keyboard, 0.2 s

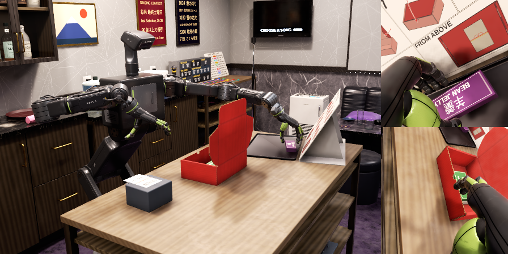R -186 438 1544, -1 100 -1, 94 1 35, 96, tips 15 -36 106, 21 129 107, 4 130 108, -12 131 104, -31 125 83. L 469 551 1840, 0 100 2, -99 0 16, 55, tips 15 -13 124, 21 -82 125, 4 -83 125, -12 -83 121, -27 -85 109. Base. Camera 592, -1 25 97, 100 3 0

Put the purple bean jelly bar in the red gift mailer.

L> a1 f10 w1 e1 z2
